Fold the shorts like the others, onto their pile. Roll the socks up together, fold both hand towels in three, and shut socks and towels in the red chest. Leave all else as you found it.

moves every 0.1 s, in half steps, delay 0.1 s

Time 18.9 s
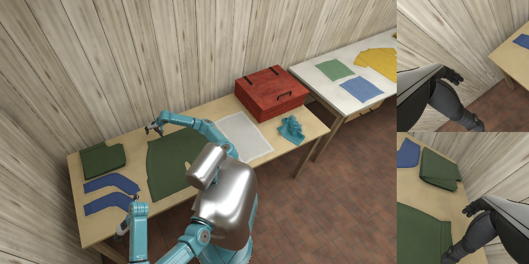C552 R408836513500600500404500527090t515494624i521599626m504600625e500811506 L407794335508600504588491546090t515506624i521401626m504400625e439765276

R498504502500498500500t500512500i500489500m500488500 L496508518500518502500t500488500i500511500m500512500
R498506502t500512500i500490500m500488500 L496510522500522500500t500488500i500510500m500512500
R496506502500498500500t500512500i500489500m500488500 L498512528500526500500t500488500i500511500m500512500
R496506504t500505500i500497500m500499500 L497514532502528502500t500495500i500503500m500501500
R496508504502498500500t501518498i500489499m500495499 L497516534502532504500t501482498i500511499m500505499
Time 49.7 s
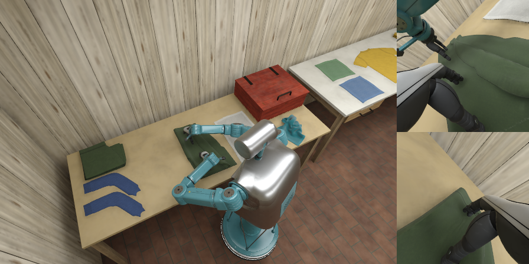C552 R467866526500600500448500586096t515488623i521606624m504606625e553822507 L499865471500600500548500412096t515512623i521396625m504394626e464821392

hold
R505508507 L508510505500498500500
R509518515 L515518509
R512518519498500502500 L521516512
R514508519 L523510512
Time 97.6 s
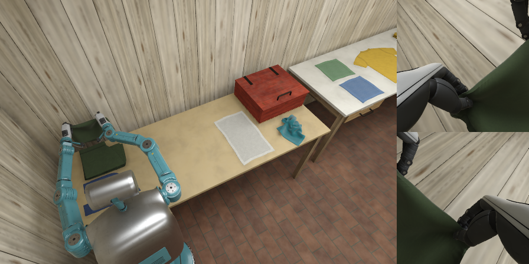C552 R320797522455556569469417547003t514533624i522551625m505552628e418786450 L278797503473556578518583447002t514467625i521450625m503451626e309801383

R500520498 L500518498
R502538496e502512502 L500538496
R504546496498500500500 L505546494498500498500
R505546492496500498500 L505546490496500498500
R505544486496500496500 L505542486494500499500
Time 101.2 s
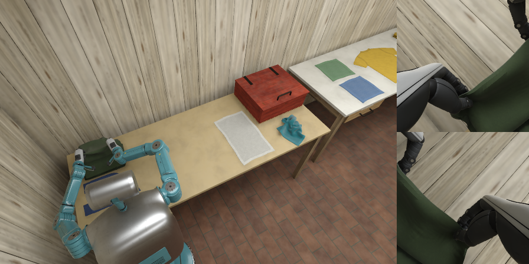C552 R332839497463574556459433562003t514533624i522550625m505552627e430798455 L289840478478575563525567430002t514467625i521451625m504451626e300832359

hold
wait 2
R503506494498500498500 L503506492498500498500
R507514487496500498500 L507514487496500498500
R510522479494500497500 L510522479494498497500
R512528473492500495500 L512526473494498497500
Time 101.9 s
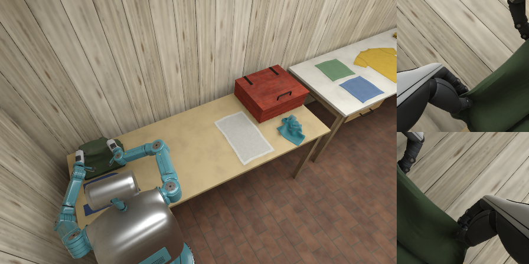C552 R333842495464575555459434563003t514533624i522550625m505552627e430799455 L290841476478576561526565429002t514467625i521451625m504451626e301833358

R513528471492500495500 L513528471494498497500
R513528471492502495500e502502500 L513528471492498497500
R513528471492502495500 L515528471492498497500
R513526469492500495500i497476487 L515528469492498497500
R515526467493500493500 L513526469490498497500
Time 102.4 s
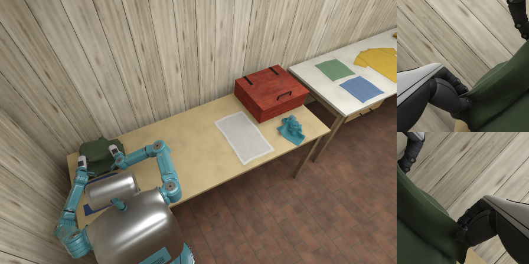C552 R336849487467580550457440568003t514533625i522550625m505552627e431800455 L294849468479580556529560425001t514467625i521451625m504451626e301838352

R513526469493502493500 L515524471490498495500
R513524469492502495500 L515526469492498495500
R513524467490500495500t507542480 L515524469492498497500
R515524467492502495500e500502500 L515524467490496497500
R515522467492502495500i497475487m500482490 L515522469490496495500
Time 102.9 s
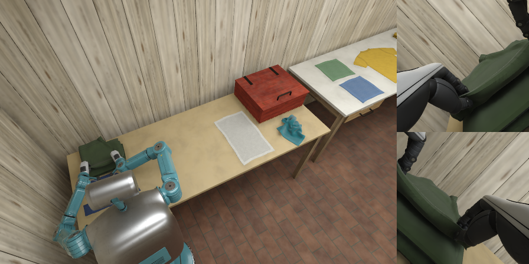C552 R340856478472585544455448572003t514532625i521550625m505551627e433803455 L298856460480585549532553422001t514468625i521451625m504451626e300841347

R513518471492500495500t507542479i497475486 L512520473492498495500
R510512481494500495500 L510514479494498497500
R505508488i497475486
L502506496
hold
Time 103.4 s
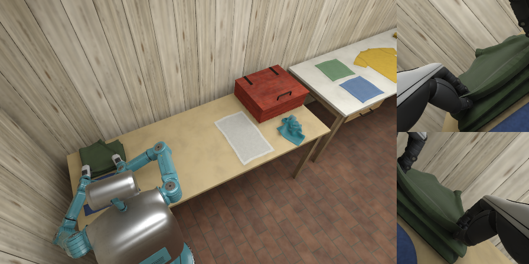C552 R343859473474588541454452574003t514532625i521550625m505551627e433804455 L300859454481587545535549420002t514468625i521451625m504451626e301843343

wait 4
R503502494 L503504494
R505500490 L503502490
R505498488 L503500488
R505498488 L505500488498500500500
R505498488500502500500 L505500488
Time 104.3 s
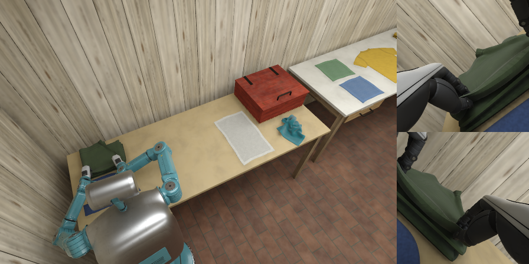C552 R344859471474588541454452574003t514532625i521550625m505551627e433804455 L301859453481587545535549420002t514468625i521451625m504451626e300843342

R505498488 L503498488
R503496488 L503498488498500500500
R503496490 L503498490
L503498494
hold
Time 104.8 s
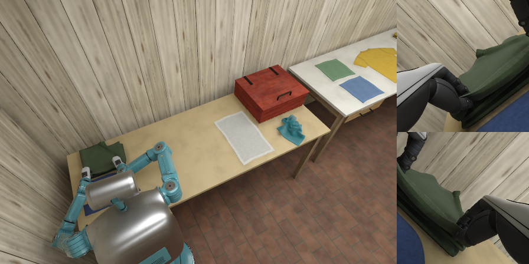C552 R345858468475588541455452575003t514532625i521550625m505551627e433804455 L302858450481588544535548420002t514468625i521451625m504451626e300844340

hold
R500492504 L500494504
R497484508 L497484508
R495474512e502478504 L495474512498502500500
R495466516e502472504 L493466515
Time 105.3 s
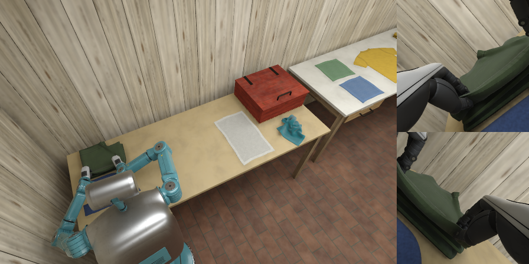C552 R344856469475588541454452575003t514532625i521550625m505551627e433804456 L302856451481588544535548419002t514468625i521451625m504451626e299843341

R492458519e504470504 L492458519500502500500
R492452521498498500500 L492452521500504500500
R490450521 L490450521
R490450521500498498500 L490448521500502500500
R490448521 L490448521500504500500
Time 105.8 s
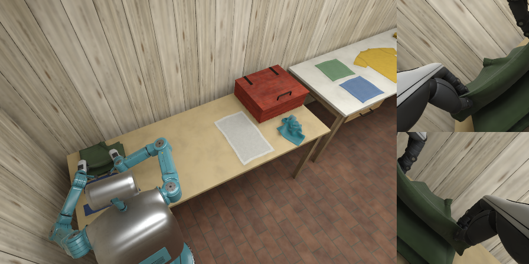C552 R342844474475588540454453575003t514532625i521550625m505551627e434796457 L299844456482588544533547418002t514468625i521451625m504451626e297837347

R492448521e504466502 L490448519
R492446519498498500500e502464500 L490448517500502500500e488466525
R490446517e504468500 L492446517498502500500
R493446515498500500500e500470498 L493444515
R493446515e500472498 L493446515
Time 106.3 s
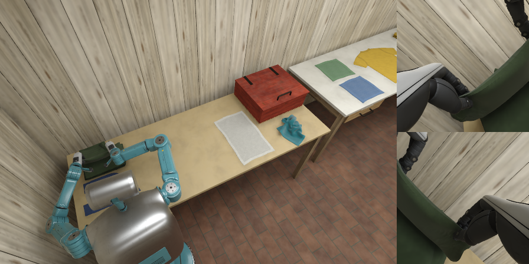C552 R340830480475589539452454575003t514532625i521550625m505551627e435788457 L297830461484589543531546417002t514468625i521451625m504451626e294829354

R493444513498500498500e498468496 L493446513498500500500
R495444514e498468496 L495446514
R495444514498500498500e498472496 L493442513498500498500
R493446513e497470494 L493444513498500498500
R491444513498500500500 L493444513498500500500
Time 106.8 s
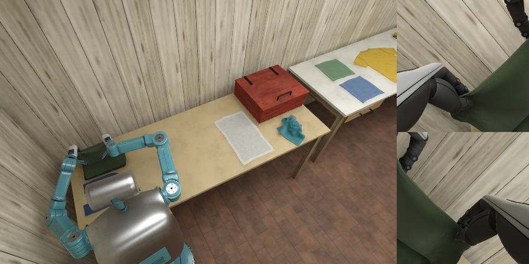C552 R338816484477590538452456576003t514532625i521550625m505551627e435780456 L295816465485590542531544416002t514468625i521451625m504451626e294819362

R493446513498500500500 L495446514498500500500
R492448517498500498500 L492448517
R492450519498500498500 L490450521498500500500
R490450523 L488452523
R488452525 L490452523
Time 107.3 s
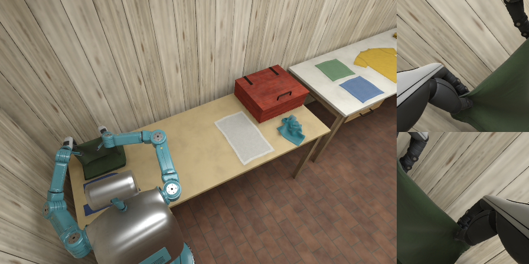C552 R336802488478591536451458576003t514532625i521550625m505551627e433773454 L293802470485591540531542415002t514468625i521451625m504451626e295809369

R488460525 L488458523
R490466523 L488466523
R490474517 L492474519
R495482514 L495482514
L497490506
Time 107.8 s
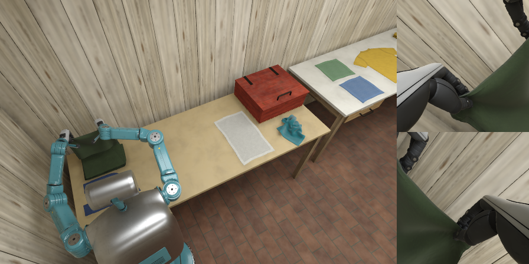C552 R333793494478591536451458577003t514532625i521550625m505551627e429770452 L291793476485591540531542415002t514468625i521451625m504451626e299799375

hold
hold
R500498500
hold
hold
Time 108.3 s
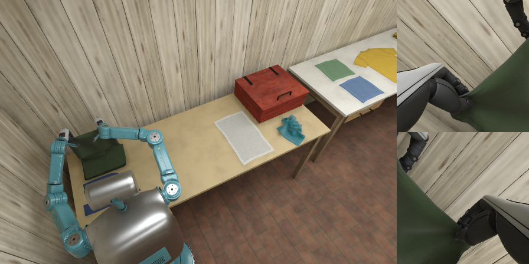C552 R333792495478591536451458576003t514532625i521550625m505551627e428770452 L290792476485591540531542415002t514468625i521451625m504451626e299798375

hold
hold
R500500500
hold
hold
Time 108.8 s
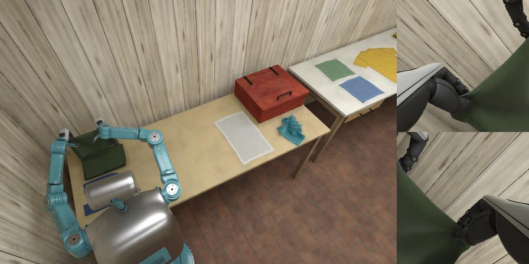C552 R333792495478591536451458576003t514532625i521550625m505551627e428770452 L290792476485591540531543415002t514468625i521451625m504451626e299798375

hold
hold
hold
hold
hold
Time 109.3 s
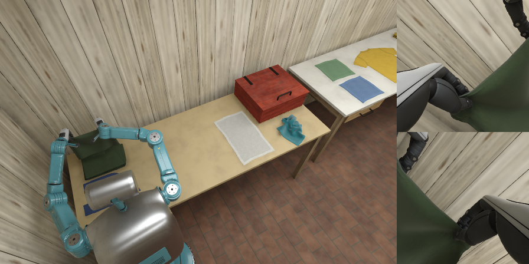C552 R333792495478591536451458576003t514532625i521550625m505551627e428770452 L290792476485591540531543415002t514468625i521451625m504451626e299798375

hold
hold
hold
hold
hold
